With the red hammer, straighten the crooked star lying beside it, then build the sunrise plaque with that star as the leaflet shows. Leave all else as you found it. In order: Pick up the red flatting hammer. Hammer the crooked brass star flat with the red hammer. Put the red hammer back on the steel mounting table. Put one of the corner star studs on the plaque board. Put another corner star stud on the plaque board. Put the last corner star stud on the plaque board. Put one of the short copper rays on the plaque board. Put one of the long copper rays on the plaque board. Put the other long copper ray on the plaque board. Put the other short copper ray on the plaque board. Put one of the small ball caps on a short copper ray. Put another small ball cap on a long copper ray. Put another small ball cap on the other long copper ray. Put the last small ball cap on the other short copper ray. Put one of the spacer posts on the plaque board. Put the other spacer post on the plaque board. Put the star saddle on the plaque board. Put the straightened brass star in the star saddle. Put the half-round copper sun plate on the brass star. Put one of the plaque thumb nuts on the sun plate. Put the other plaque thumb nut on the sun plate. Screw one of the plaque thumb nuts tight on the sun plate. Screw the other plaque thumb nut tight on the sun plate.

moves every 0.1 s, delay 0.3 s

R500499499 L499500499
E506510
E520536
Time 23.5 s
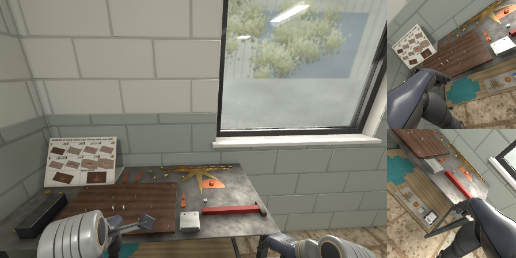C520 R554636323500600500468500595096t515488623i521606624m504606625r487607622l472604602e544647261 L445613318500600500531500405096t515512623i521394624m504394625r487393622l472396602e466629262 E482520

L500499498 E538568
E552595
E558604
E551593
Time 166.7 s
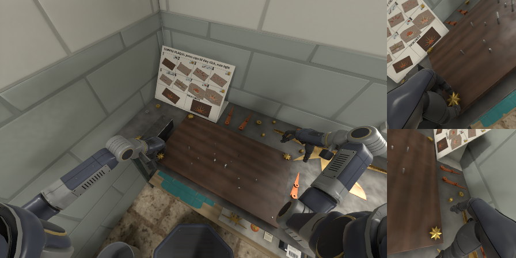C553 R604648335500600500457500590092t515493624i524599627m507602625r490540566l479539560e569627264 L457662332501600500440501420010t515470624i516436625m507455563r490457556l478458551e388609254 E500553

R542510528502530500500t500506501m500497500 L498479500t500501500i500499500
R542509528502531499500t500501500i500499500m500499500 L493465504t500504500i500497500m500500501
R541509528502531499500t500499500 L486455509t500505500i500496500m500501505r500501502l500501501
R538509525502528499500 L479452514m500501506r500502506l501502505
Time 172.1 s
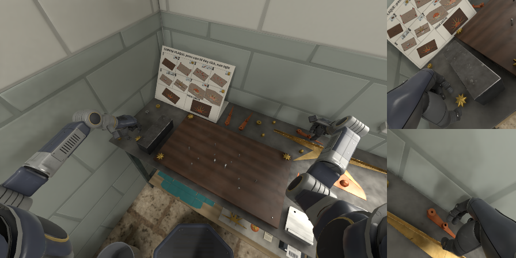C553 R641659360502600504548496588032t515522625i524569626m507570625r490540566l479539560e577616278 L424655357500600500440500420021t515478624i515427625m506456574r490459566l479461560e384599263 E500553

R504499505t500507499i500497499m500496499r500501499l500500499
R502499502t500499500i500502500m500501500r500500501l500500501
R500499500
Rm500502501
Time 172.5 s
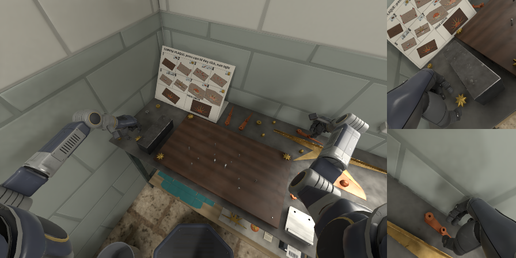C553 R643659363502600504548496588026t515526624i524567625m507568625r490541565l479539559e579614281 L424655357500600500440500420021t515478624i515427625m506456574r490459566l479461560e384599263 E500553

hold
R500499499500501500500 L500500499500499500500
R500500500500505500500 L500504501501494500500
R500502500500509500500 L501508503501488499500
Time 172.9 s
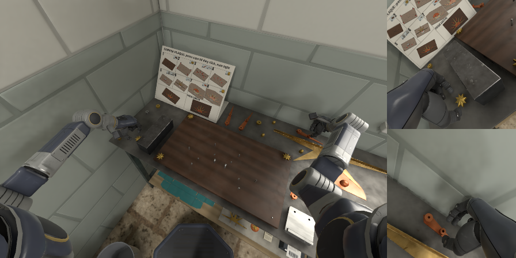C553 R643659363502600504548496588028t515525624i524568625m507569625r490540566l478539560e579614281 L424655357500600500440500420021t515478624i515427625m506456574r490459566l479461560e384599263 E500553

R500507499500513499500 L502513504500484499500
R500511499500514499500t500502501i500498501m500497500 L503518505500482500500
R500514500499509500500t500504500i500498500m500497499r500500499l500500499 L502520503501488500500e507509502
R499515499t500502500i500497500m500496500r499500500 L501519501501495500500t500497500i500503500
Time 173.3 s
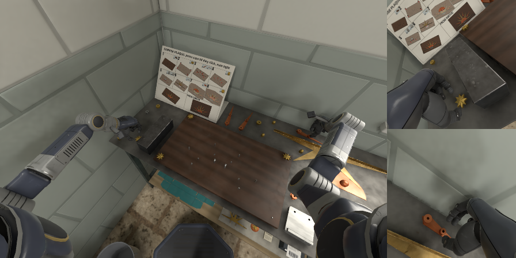C553 R643661364502600503558496581029t515525624i524568625m507569626r490540566l478539560e577615281 L425659358501600500454500411021t515478624i515427625m506456574r490459566l479461560e385602262 E500553

R499509499500501500500t500505500i500494500m500495500 L500512499t500496500i500504500
Ri500495500l501500500 Li500504500
Ri500494500m500495500 L499499499t500497500i500504500
Rt500504500i500494500m500495500r501500500 Lt500497500i500504500
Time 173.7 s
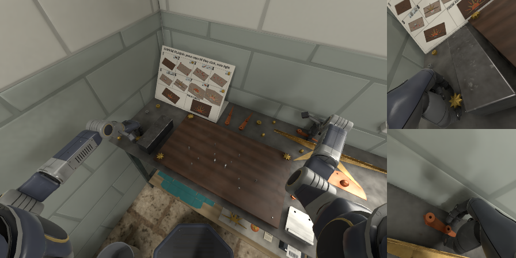C553 R643666364503600502565497576021t515528624i524565626m507564625r490540566l478539559e576615281 L425666359501600500464501407018t515476624i515429625m506456574r490459566l479461560e388605262 E500553

R500500499t500504500i500494500m500495500 Li500504500
Rt500504500i500494500m500494500 Lt500497500i500504500
Rt500503499i500497499m500498499 Lt500502500i500502500
Rt501511496i499494497m499496497r500500498l500500499 Lt500496499i500505499l500500499
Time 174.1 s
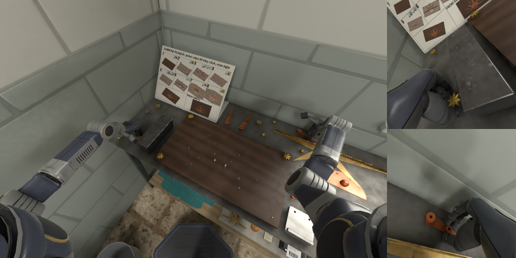C553 R643666364503600503565496576011t515533625i524558626m507559626r490540566l479539559e576615282 L425666359500600501464501407013t515473624i515433625m506456574r490459566l479461560e388605262 E500553

Rt502519493i498492496m499493496r500500497l500500497 Lt500492498i501508498m500500497r500500497l500500497
Rt502521492i498490496m499492496 Ll501500497
Rm500491496r500500497l501500497 Lt501491498i501508498m500500497r500500497
Rt501519493r500500497 Lm500500497r500500497l501499498
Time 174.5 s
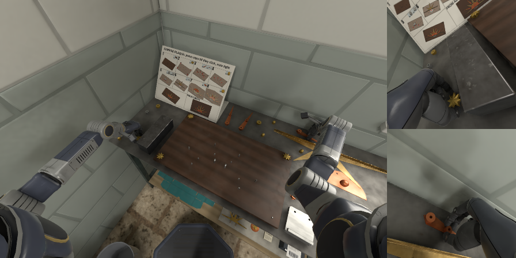C553 R643666364503600503565496576008t516534624i524557625m506557625r490540564l479539558e576615281 L425666359500600501464501407012t515473624i515435625m506456573r490460565l478461558e388605262 E500553

Ri497490496l501501498 Lm500500497l500500498
Rr500500497l500500498 Lm500500497r500500497l500500498
Lm500500497r500499497l500500498
Rr499500497l500500498
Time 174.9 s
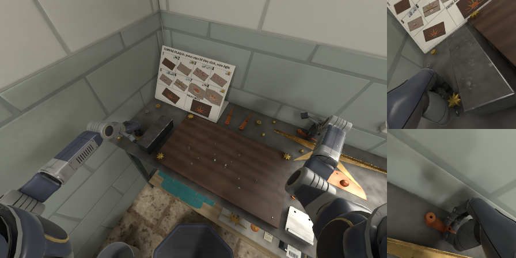C553 R643666364503600503565496576007t516535624i525557625m507558625r491540561l479540555e576615282 L425666359500600501464501407011t515472624i515435625m506456569r490460561l479460555e388605262 E500553

Rt501514496i498492498m499493497 L500498499m500500497r500499497l500499498
Rt500505499i500497499m500497499r500500501l500501500 L500489499
Rt500499500i500501500m500501500l500500501 L500477499m500500497r500499498l500499498
Rt500498500i500503500m500502500 L500466499
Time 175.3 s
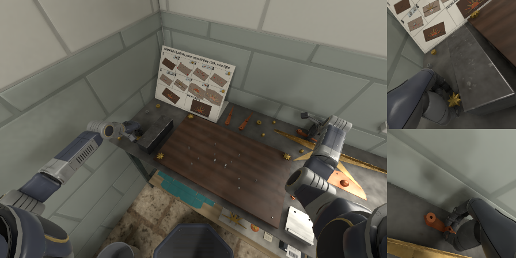C553 R643666364503600503565496576007t515535624i524556625m507558625r490540558l479540553e576615281 L425666359500600501464501407011t515472624i515435625m506456566r490459558l478460553e388605262 E500553

R500498499t500498500i500504500m500504500 L500461499e490484506
R500493499t500497500i500504500m500505500 L500466500e491484506
R500486499t500492500i500510500m500509500r500500502l501499502 L500477499
R500479499t500494500r500501504l500499504 L500488499
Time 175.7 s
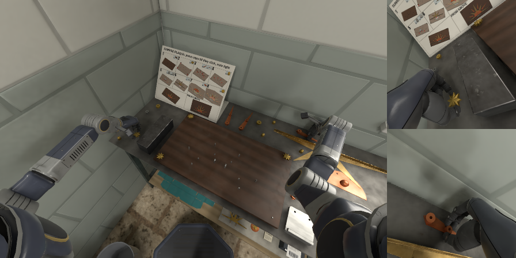C553 R643666364502600502565497576013t515532624i524559626m506560625r491540559l479540554e576615281 L425653359500600501464501407011t515472624i515435625m506456563r490458556l478459551e384600263 E500553

R499476499i500506500r500500504
R499480499501499500500r499501503l500500503 L500499499
R500486499r500500502
R501492499r500500502l500500502
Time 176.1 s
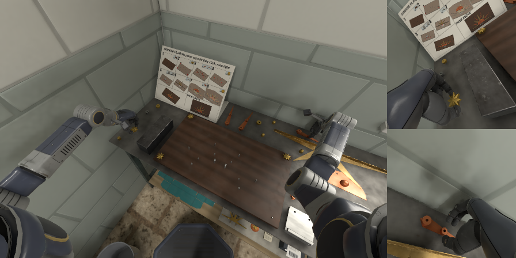C553 R643659364503600503565496576028t515526624i524569626m506568625r491540563l479539557e576615282 L425647359500600501464501407011t515472624i515435625m506456563r490458556l478459551e383598263 E500553

hold
R500499499
hold
R500501499
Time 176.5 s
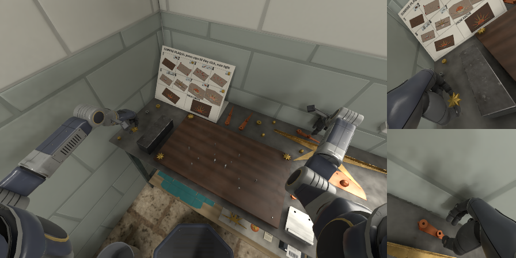C553 R643655364503600503565496576029t515525624i524569626m506569625r490540566l478539559e576614282 L425647359500600501464501407011t515472624i515435625m506456563r490458556l478459551e383598263 E500553

R500507498
R499513498500499500500
R499518498
R500520498i500499500
R499518498t500506499i499497499m500497499
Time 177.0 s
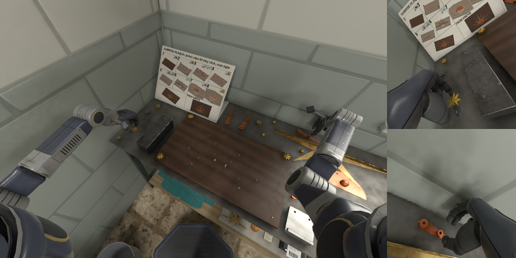C553 R643658363502600503564496577029t515525624i524569626m506569625r490540566l478539560e576615281 L425647359500600501464501407011t515472624i515435625m506456563r490458556l478459551e383598263 E500553

R499514499t500502500i500497500m500498500
Rt501507499i499497499m500497499l501500499
R500501499t500499500i500500501m500499500l501500500
hold
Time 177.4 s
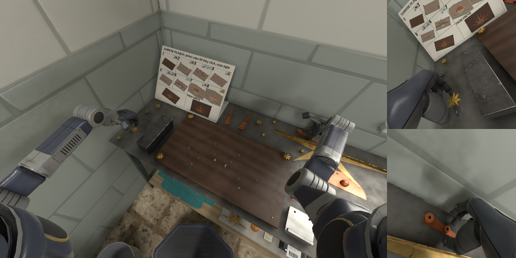C553 R643666363502600503564496577023t515528624i523567625m506567625r490540566l478539560e576615281 L425647359500600501464501407011t515472624i515435625m506456563r490458556l478459551e383598263 E500553

Rt500502501i500496501m500496501
Rt500503501i500494500
Rt500504500i500493499m500495500
Rt500505500i500493500m500494500
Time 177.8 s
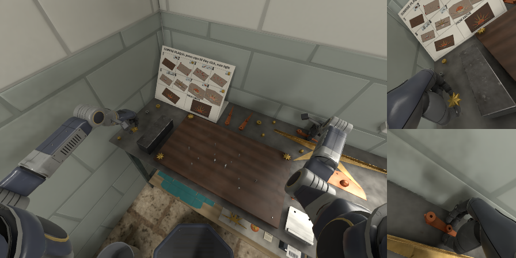C553 R643667363503600503564496577022t515529624i523566626m506565625r490540566l479539559e576615281 L425647359500600501464501407011t515472624i515435625m506456563r490458556l478459551e383598263 E500553

Rt500505500i500494500m500494500
Rm500495500
Rt500502499i500496499m500499499
Rt501510497i499493498m500496498r500500499l500500499
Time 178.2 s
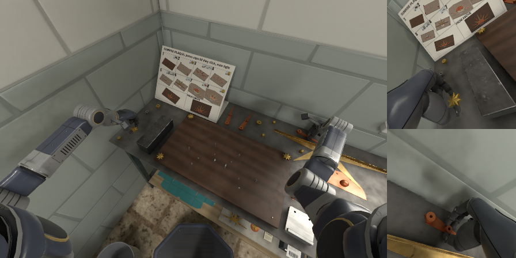C553 R643666363503600503564496577011t515533625i524558626m506558626r490540566l479539559e576615281 L425647359500600501464501407011t515472624i515435625m506456563r490458556l478459551e383598263 E500553

Rt502518494i498490496m499493496r500500497l500500497
Rt502522492i497488495m499491495
Rr500500497l501500497
Rt503521492m500490496r500500497l501501497
hold
Rt502511497i499494498m500495498r500500499l500500499
